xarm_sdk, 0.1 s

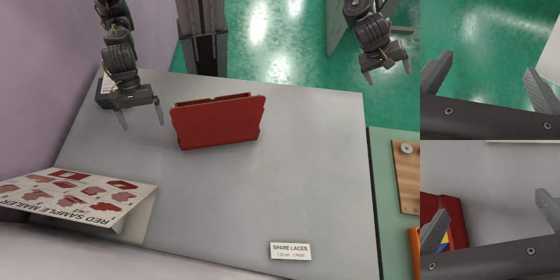R 359 -247 158, 53 2 -85, -2 -100 -4, 110. L 304 601 135, 33 60 -73, -20 -71 -67, 91. Base. Camera 731 -43 798, -40 0 -92, 14 99 -6
right.set_servo_cartesian([358.7, -247.5, 157.9, -177.3, -32.1, -2.6])
right.set_gripper_position(850)
left.set_servo_cartesian([303.9, 601.4, 134.7, -137.3, -6.4, -21.6])
left.set_gripper_position(706)
base.move(0.0, 0.0, 0.0)

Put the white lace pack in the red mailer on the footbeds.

right.set_servo_cartesian([359.0, -248.0, 157.6, -177.3, -32.1, -2.6])
left.set_servo_cartesian([305.4, 600.8, 134.9, -137.2, -6.4, -21.6])
base.move(0.8, 0.0, -2.9)
